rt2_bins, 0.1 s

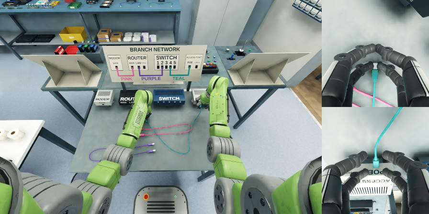R 623 -276 87, 25 0 -97, 0 100 0, 25, tips 18 -21 147, 18 20 146, -18 21 147, -18 -21 147. L 574 119 18, 16 13 -98, 63 -78 0, 0, tips 18 5 146, 18 -6 146, -18 -9 146, -18 10 146. Base. Head 0 54. Camera 106 -1 779, 59 0 -81, 0 -100 0

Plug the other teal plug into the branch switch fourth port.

0 127 131 128 128 129 132 204 128 128 128 128 128 128 128 128 128 128 128 128 128 128 128 128 127 128 255 128 128 128 128 128 128 128 128 128 128 128 128 128 128 128 128 128
